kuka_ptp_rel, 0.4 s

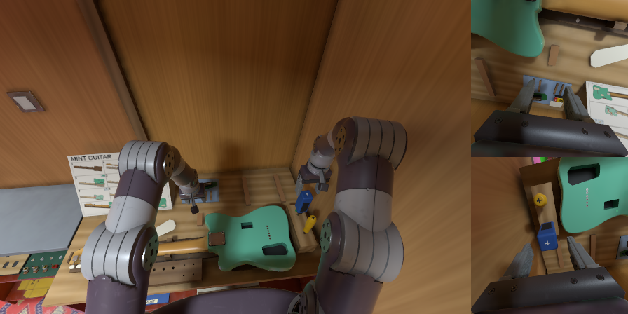R joints 20 31 11 96 0 42 -20, 460 -334 254, 0 0 -100, 1 100 0, 68. L joints -10 49 8 96 -7 13 16, 535 107 144, 24 -1 -97, 2 100 -1, 56. Torso joints 803. Base. Camera 26 -11 883, 71 -7 -70, -10 -99 0

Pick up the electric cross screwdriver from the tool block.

R: PTP_REL {A1 0.50, A2 0.30, A3 -0.05, A4 -0.41, A5 0.05, A6 0.16, A7 -0.54}
L: PTP_REL {A1 4.91, A2 11.04, A3 -4.83, A4 -17.02, A5 5.14, A6 2.91, A7 -10.29}
